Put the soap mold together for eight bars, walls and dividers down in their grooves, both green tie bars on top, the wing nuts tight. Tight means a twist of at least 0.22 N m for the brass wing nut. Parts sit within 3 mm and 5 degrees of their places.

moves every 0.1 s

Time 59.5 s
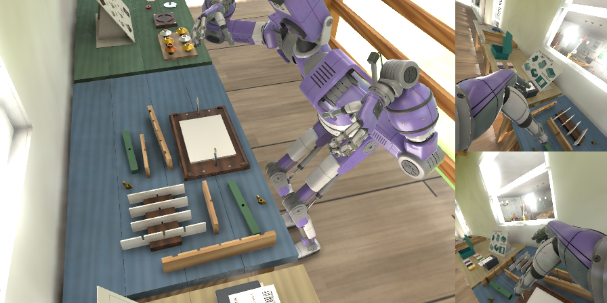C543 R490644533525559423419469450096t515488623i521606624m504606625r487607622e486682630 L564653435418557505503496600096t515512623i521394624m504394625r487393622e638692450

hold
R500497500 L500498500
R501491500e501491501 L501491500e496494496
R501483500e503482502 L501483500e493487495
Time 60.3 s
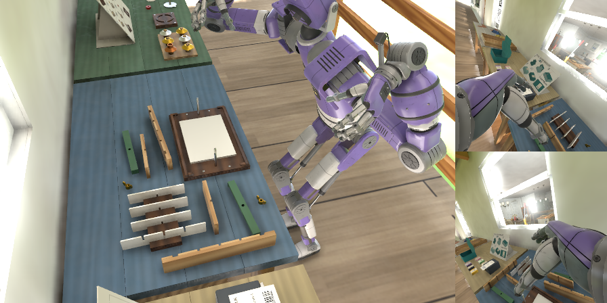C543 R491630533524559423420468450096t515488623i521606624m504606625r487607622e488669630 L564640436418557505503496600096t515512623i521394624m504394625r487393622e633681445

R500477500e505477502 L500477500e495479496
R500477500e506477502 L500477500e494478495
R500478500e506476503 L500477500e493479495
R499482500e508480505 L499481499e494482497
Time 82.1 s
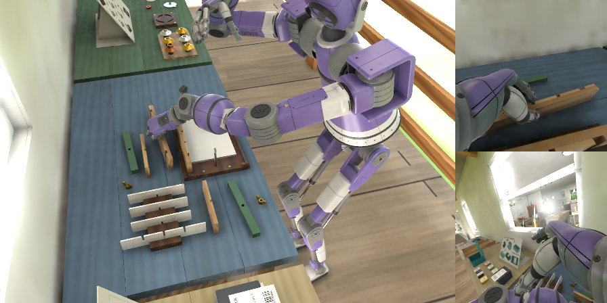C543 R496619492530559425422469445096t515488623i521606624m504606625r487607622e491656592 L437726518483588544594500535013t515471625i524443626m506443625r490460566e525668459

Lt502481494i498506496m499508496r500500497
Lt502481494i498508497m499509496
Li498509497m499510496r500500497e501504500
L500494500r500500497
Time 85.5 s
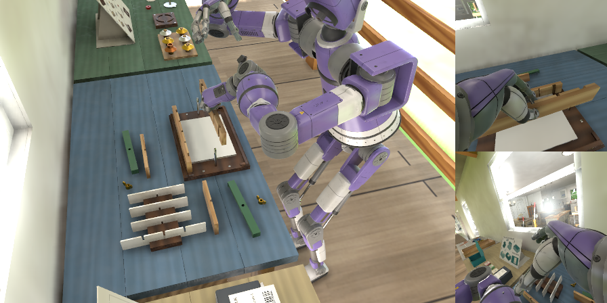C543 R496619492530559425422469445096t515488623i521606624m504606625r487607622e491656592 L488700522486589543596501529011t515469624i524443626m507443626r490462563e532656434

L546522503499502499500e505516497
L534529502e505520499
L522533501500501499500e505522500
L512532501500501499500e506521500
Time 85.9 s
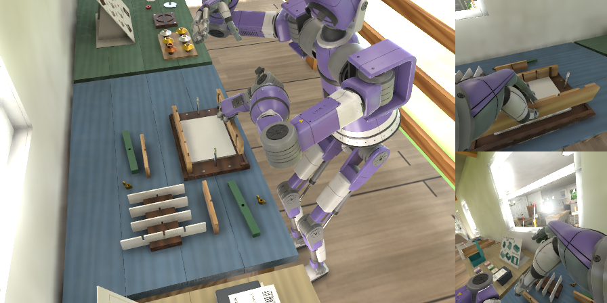C543 R495619492530559425422469445096t515488623i521606624m504606625r487607622e491656592 L500712522487590543596501528011t515469624i524443626m507443626r490462563e534665434

L505527501e505516501
L501516500
hold
hold
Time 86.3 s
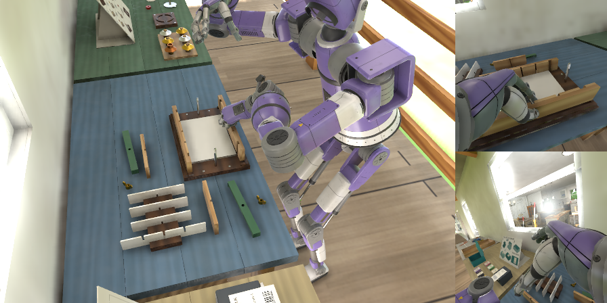C543 R495619492530559425422469445096t515488623i521606624m504606625r487607622e491656592 L501718523488590542596500527011t515469624i524443626m507443626r490462563e536669434

L500500500
hold
L500502500
L500504500499500500500
L501506500
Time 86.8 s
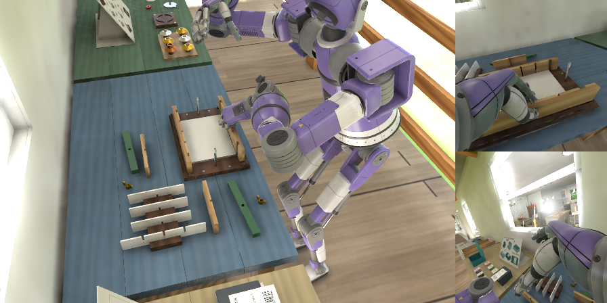C543 R495619492530559425422469445096t515488623i521606624m504606625r487607622e491656592 L501719522488590542596500527011t515469624i524443626m507443626r490462563e536670434

L501507500
L500507500
L500505500
L500503500
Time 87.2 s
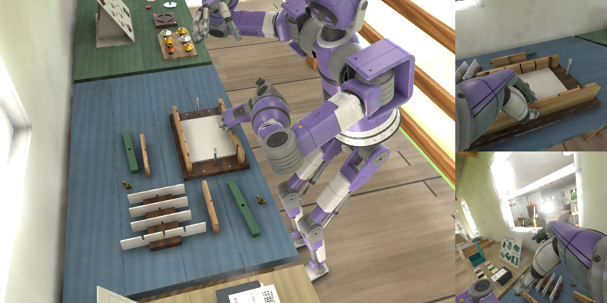C543 R495619492530559425422469445096t515488623i521606624m504606625r487607622e491656592 L501721523488590542596501527011t515469624i524443626m507443626r490462563e536671434

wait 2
Lt500491498i499505499m499505498r500501500
Lt500501500i500501500m500501500r500500499
L500500500i500499500m500499500r500499500
L500498500t500501500i500498500m500498500r500499500
L499488498499500500500t500501500i500497500m500498500
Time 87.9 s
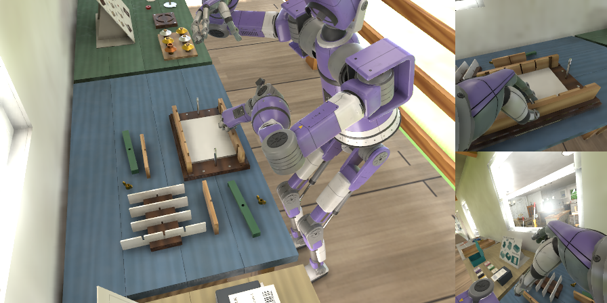C543 R495619492530559425422469445096t515488623i521606624m504606625r487607622e491656592 L501721522488590542596500527015t515471625i524441626m507441627r490462562e537671434

L498476494497500500500t500502500i500497500m500497500e494480497
L494471479492500498500t500508499i500490499m500489499r500500502e495468491
L491475466487500496500t500510500i500488500m500487499r500499503e499463485
L488479456483500495500t500507500i500490500m499490499e503462482
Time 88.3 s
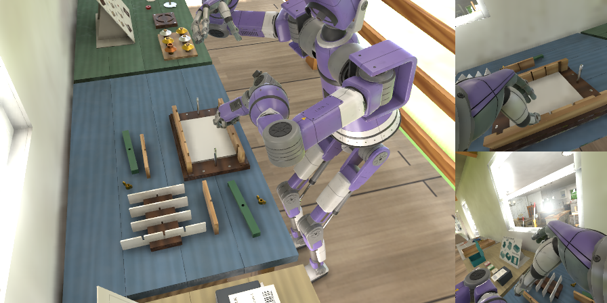C543 R496619492530559425422469445096t515488623i521606624m504606625r487607622e491656592 L499710512491595529596501527034t515479624i524431626m507430626r490461565e535660430

L488485454482501495500t500501500i500495500r500498502e505466484
L487490454481501495500
L487493454481500495500
L487495454481500495500
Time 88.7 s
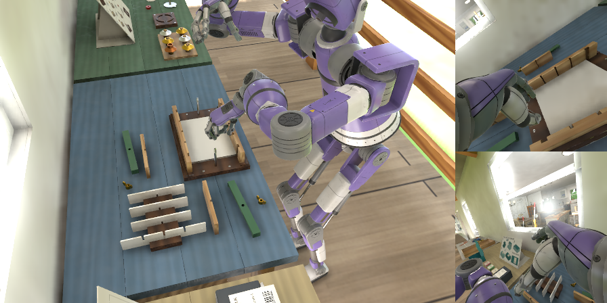C543 R496619492530559425422469445096t515488623i521606624m504606625r487607622e491656591 L494706491499600503596501527036t515479624i524428626m506427626r490460566e538648424

L487498453481500495500e506480493
L487501453481500495500e505483495
L488504454481500495500e504488496
L488508453481500495500e503493497
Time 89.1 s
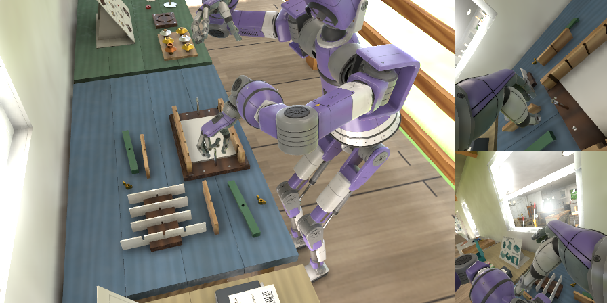C543 R496619492530559425422469445096t515488623i521606624m504606625r487607622e491656592 L490707473506598479597500526036t515479624i524428626m506427626r490460566e540641422

L487510454482501495500e502495498
L487513453481501495500e501498499
L488515455482500496500e499501501
L491518466486500497500
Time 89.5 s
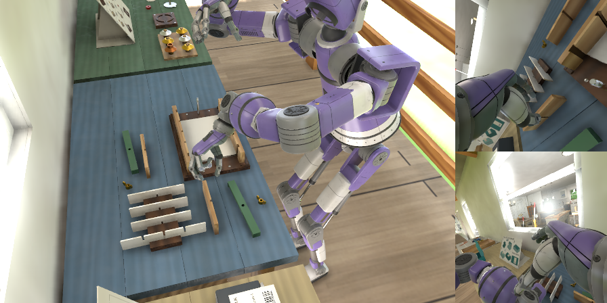C543 R495619492529559425422469445096t515488623i521606624m504606625r487607622e491656592 L485713450513587452597500526036t515479624i524428626m506427626r490460566e541640421

L495519478491501498500
L498512490
L499505497498500500500
hold
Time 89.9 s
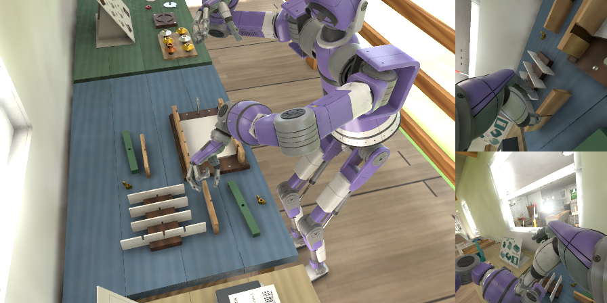C543 R496619492530559425422469445096t515488623i521606624m504606625r487607622e491656592 L484717446514584447597500525036t515479624i524428626m506427626r490460566e540643421

hold
L501507498t500497500i500504500m500503500
L501514496t500495500i500506500m500505500
L501518495i500506500m500505500
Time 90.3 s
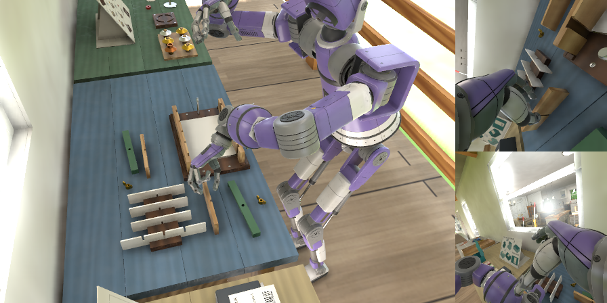C543 R496619492530559425422469445096t515488623i521606624m504606625r487607622e491656592 L484721445514584447597500525029t515475624i524432626m506431626r490460566e540645421

L501516495500500501500t500496500i500506500m500505500
L502515495t500497500i500506500m500505500
L501513496t500497501i500506500m500505500
L501508498t500497501i500506500m500506500
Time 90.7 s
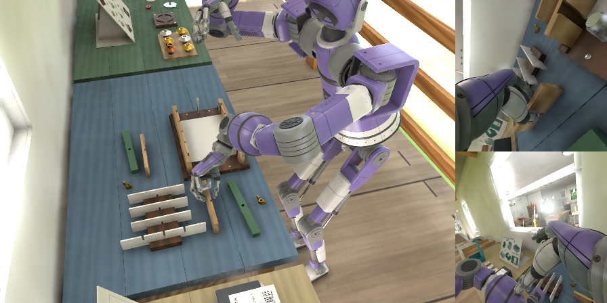C543 R496619492530559425422469445096t515488623i521606624m504606625r487607622e491656592 L485727443514584447597500525019t516472625i524439626m506437626r490460566e541649421

Lt499496500i500506500m500506500e499498501
Lt499494500i500506500m500506500
Lt500493500i500507500m500506500
L500500500t500499499i500502499m500506499
